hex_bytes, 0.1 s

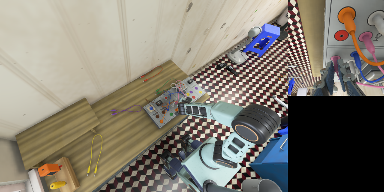R 366 879 425, 40 76 50, -83 8 55, 11. Base. Camera 952, 4 88 47, 100 -4 0

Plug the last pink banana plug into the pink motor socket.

8048097FA8058087F9D00800800800
